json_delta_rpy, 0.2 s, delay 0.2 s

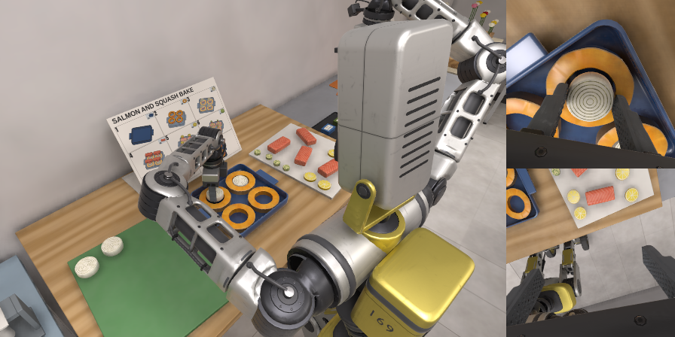R 325 -325 424, 0 0 -100, 0 -100 0, 110. L 516 50 50, 0 0 -100, 77 -64 0, 51. Base. Camera -89 412 755, 57 -50 -65, -64 -77 3

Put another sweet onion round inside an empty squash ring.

{"left": {"position": {"x": -0.1, "y": 0.4, "z": -2.8}, "grip": 0.56}}
